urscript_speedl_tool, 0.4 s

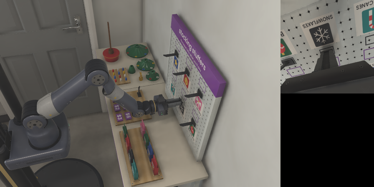R 197 1002 938, 97 0 24, -24 0 97, 15. Base. Camera 1177, 0 71 71, 100 0 0

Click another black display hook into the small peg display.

speedl(in_tool([0.000, 0.001, 0.016, -0.01, 0.00, -0.01]), a=5)
rq_move(254)
set_base([0.000, 0.000, 0.000])
